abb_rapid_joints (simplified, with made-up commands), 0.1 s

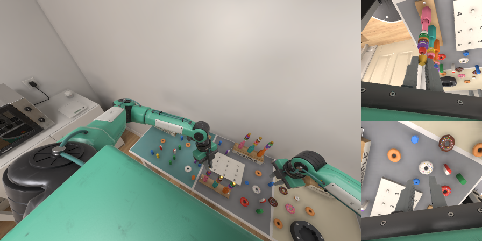R joints 57 55 -80 110 -114 80 111, 507 -277 152, 0 0 -100, -82 -57 0, 25. L joints 59 38 -85 119 79 -67 139, 389 29 193, -21 -42 -88, 88 -47 1, 13. Torso joints 802. Base. Camera 124 38 791, 58 33 -75, 49 -87 0
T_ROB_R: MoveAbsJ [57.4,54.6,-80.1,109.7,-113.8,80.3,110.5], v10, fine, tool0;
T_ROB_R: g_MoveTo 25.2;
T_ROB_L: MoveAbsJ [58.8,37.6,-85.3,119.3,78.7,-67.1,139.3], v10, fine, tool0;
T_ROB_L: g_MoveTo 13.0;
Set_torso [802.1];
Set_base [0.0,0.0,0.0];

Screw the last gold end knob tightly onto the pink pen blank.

T_ROB_L: MoveAbsJ [58.6,36.8,-85.5,119.1,78.1,-67.1,139.9], v40, fine, tool0;
T_ROB_L: g_MoveTo 7.1;
